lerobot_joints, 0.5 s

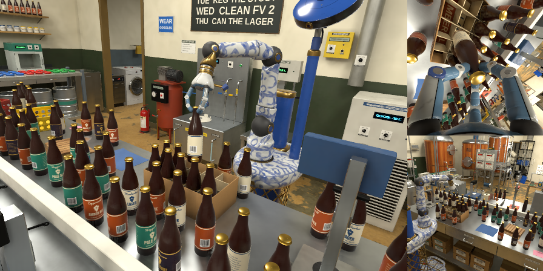R joints 15 -7 -11 100 17 66 -30, 458 -121 375, 44 10 -89, 90 -3 44, 23, tips 0 -19 145, 16 8 146, -18 11 145. Torso joints 585. Base. Camera 1250 480 632, -77 -54 -34, -59 80 5
{"j1.pos": 15.2, "j2.pos": -6.7, "j3.pos": -10.7, "j4.pos": 100.4, "j5.pos": 16.9, "j6.pos": 65.9, "j7.pos": -29.7, "grip.pos": 16, "thumb_x.pos": 0.0, "thumb_y.pos": -19.3, "thumb_z.pos": 144.5, "index_x.pos": 15.5, "index_y.pos": 7.9, "index_z.pos": 145.6, "middle_x.pos": -18.2, "middle_y.pos": 10.6, "middle_z.pos": 145.2, "t1.pos": 585.2, "forward.pos": 0.0, "left.pos": 0.0, "turn_left.pos": 0.0}

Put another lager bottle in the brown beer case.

{"j1.pos": 14.4, "j2.pos": -4.6, "j3.pos": -10.3, "j4.pos": 103.1, "j5.pos": 18.8, "j6.pos": 60.8, "j7.pos": -31.3, "grip.pos": 6, "thumb_x.pos": 1.0, "thumb_y.pos": 4.7, "thumb_z.pos": 130.5, "index_x.pos": -20.5, "index_y.pos": -9.1, "index_z.pos": 116.6, "middle_x.pos": 15.2, "middle_y.pos": -6.1, "middle_z.pos": 120.8, "t1.pos": 585.4, "forward.pos": 0.0, "left.pos": 0.1, "turn_left.pos": 0.0}
